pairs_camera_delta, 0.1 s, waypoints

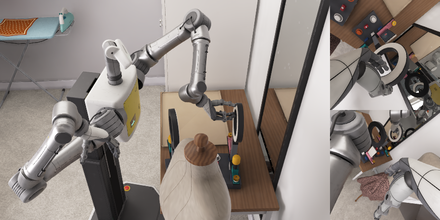R -245 168 1263, -5 88 48, 88 -19 43, 104, tips 9 -10 133, 25 112 135, 7 113 135, -11 113 131. L 315 0 1594, 100 2 -8, -3 -76 -65, 42, tips 14 -21 134, 26 -80 135, 7 -80 135, -11 -44 71. Base. Camera 1515, -4 -76 -65

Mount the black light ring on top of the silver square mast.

R: position x=-1 y=+0 z=+0 rotation rx=+0.0 ry=+0.0 rz=+0.2 thumb thumb_x=+0 thumb_y=+0 thumb_z=+0 index index_x=+0 index_y=+0 index_z=+0 middle middle_x=+0 middle_y=+0 middle_z=+0 ring ring_x=+0 ring_y=+0 ring_z=+0 | L: position x=-20 y=-4 z=-10 rotation rx=-0.5 ry=-0.6 rz=-0.6 grip=+1 thumb thumb_x=+0 thumb_y=+0 thumb_z=+0 index index_x=+0 index_y=+0 index_z=+0 middle middle_x=+0 middle_y=+1 middle_z=+0 ring ring_x=+0 ring_y=+0 ring_z=-1 | base forward=+0 left=+0 turn_left=+0.0
